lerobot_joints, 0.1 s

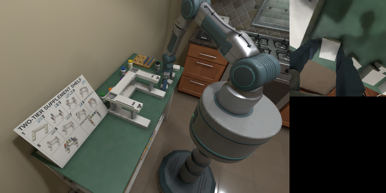R joints 35 67 99 0 14 125, 456 -303 17, 0 0 -100, 33 -94 0, 55. Torso joints 434. Base. Camera 205 615 844, 29 -63 -72, -89 -45 4
{"j1.pos": 35.5, "j2.pos": 67.2, "j3.pos": 98.8, "j4.pos": 0.4, "j5.pos": 13.7, "j6.pos": 125.0, "grip.pos": 61, "t1.pos": 434.3, "forward.pos": 0.0, "left.pos": 0.0, "turn_left.pos": 0.0}

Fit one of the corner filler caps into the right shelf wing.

{"j1.pos": 35.4, "j2.pos": 67.1, "j3.pos": 99.0, "j4.pos": 0.4, "j5.pos": 13.7, "j6.pos": 125.0, "grip.pos": 16, "t1.pos": 434.3, "forward.pos": 0.0, "left.pos": 0.0, "turn_left.pos": 0.0}
